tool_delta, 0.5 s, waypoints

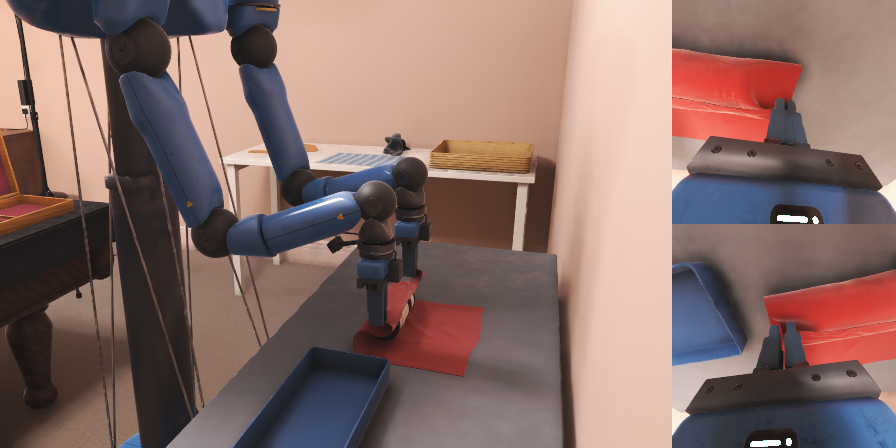R 75 489 1006, 3 100 -2, 35 1 94, 10. L 165 489 1244, 3 100 0, 35 -1 94, 3. Base. Camera 568, 0 29 96, 100 1 0

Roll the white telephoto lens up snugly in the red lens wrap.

R503503481500479501572 L508520476499487504519 B500500500
